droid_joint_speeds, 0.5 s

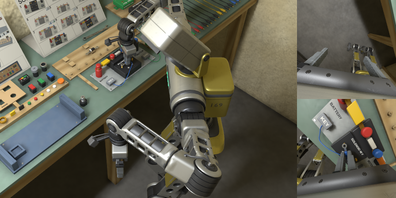R joints 52 95 -60 139 -93 83 23, 261 -333 932, -2 0 -100, 38 -92 0, 8. L joints 1 115 23 126 -56 93 -138, 293 312 1115, 0 0 -100, 0 -100 0, 110. Torso joints 413. Base. Camera 277 1031 2279, -6 -64 -76, -100 5 4

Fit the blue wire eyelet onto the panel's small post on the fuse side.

[-0.07, -0.02, -0.07, -0.02, -0.12, -0.09, 0.02, 1.00, 0.00, 0.00, 0.00, 0.00, 0.00, 0.00, 0.00, 0.00, 0.000, 0.000, 0.000, 0.000]
